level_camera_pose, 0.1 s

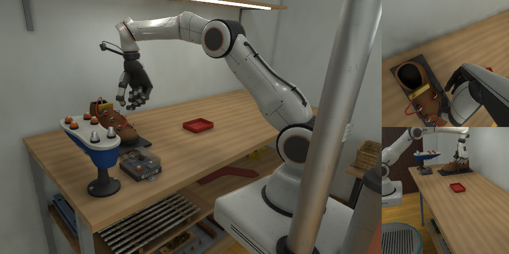R -246 330 986, -17 80 -57, 35 59 72, 7, tips 24 47 154, 25 88 157, 9 62 106, -14 57 94, -30 55 85. Base. Camera 445, 2 37 93, 100 -4 0
R439582496483580443535559572007t500500500i500500500m500500500r500500500l500500500 B500500500

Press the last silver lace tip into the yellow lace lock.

R439582497482579442533561572007t500499500i500499500r500499500l500500499
